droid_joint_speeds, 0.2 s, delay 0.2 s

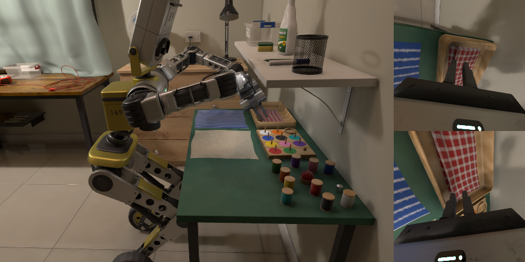R joints 103 -6 -105 72 73 -74 -3, 546 92 770, 56 -3 -83, 82 -5 56, 15. L joints 118 56 -123 103 -103 52 -41, 556 281 769, 56 -3 -83, 83 -5 56, 15. Torso joints 174. Base. Camera 246 -1012 1212, -1 91 -42, 100 0 -3

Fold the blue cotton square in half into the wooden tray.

[0.14, 0.03, -0.02, 0.35, -0.20, -0.10, 0.35, 0.83, 0.09, 0.27, 0.02, 0.37, -0.38, 0.01, 0.25, 0.83, 0.000, 0.000, 0.000, 0.00]
